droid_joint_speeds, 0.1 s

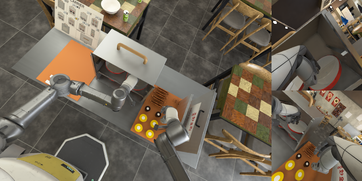R joints 82 96 -79 130 73 -53 52, 583 -354 308, 0 0 -100, 98 19 0, 28, tips 15 28 134, 25 72 135, 6 73 135, -11 43 71. L joints 68 16 -69 92 3 -84 84, 729 -112 238, 50 -3 -87, -87 5 -50, 0, tips 22 -47 87, 19 -51 134, 7 -47 80, -11 -44 72. Torso joints 749. Base. Camera 334 -156 1077, 37 1 -93, 45 -87 17

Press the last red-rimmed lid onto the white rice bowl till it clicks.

[0.00, 0.00, 0.00, 0.00, 0.00, 0.00, 0.00, 0.73, 0.000, 0.000, 0.000, 0.000, 0.000, 0.000, 0.000, 0.000, 0.000, 0.000, 0.000, 0.000, 0.00, 0.00, 0.00, 0.00, 0.00, 0.00, 0.00, 1.00, 0.000, 0.000, 0.000, 0.000, 0.000, 0.000, 0.000, 0.000, 0.000, 0.000, 0.000, 0.000, 0.000, 0.000, 0.000, 0.00]
